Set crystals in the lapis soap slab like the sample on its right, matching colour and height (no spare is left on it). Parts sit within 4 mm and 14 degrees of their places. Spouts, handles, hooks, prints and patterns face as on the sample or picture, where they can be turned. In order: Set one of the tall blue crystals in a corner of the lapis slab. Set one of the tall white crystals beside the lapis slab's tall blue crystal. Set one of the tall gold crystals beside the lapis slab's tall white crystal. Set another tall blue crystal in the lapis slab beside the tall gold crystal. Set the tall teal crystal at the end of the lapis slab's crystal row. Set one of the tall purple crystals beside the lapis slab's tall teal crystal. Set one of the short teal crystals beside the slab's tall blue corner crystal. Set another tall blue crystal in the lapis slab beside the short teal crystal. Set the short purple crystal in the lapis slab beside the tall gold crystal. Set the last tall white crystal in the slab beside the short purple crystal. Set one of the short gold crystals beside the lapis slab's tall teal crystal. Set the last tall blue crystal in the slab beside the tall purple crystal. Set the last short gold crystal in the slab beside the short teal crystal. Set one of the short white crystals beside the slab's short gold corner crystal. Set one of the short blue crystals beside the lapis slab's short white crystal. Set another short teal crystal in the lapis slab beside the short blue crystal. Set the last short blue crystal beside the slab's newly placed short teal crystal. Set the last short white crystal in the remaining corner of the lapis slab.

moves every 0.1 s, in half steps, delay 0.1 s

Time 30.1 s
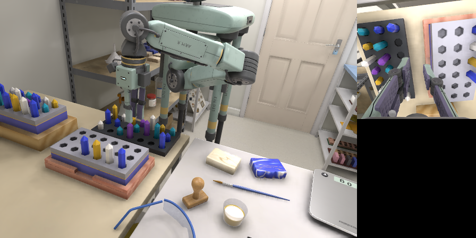C527 R476581411499600499452499412025e558548440

R568536568504508500500
R554532554502508500500
R538526538502508500500
R518516520
hold
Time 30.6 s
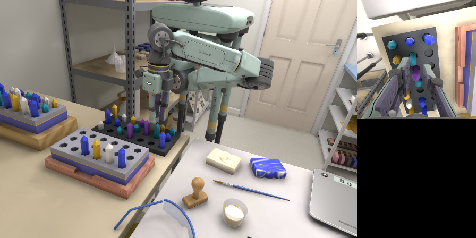C527 R491589426499600499446499416025e574555451

hold
hold
R502526500
R502548500500502498500e510506506
R500548500e510494512
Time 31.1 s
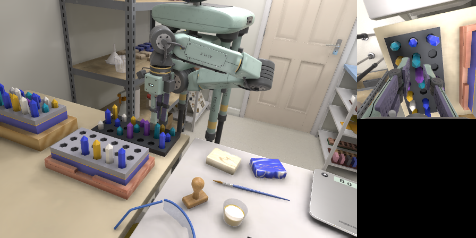C527 R492591427500600500445500416025e575556451

R500530500500500500488e506484514
R500516500e504492510
hold
hold
hold
